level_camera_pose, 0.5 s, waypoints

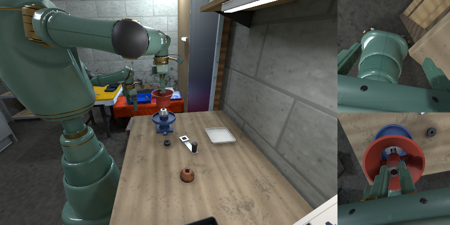R -35 242 711, 1 100 0, 9 0 -100, 19. L -252 418 907, 0 100 0, 56 0 -83, 110. Base. Camera 473, -1 46 89, 100 3 0
R491561428501600500509500400019 L437605477500600500556500417110 B500500500

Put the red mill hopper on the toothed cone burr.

R491563428501600500509500400006 L437604477500600500556500417110
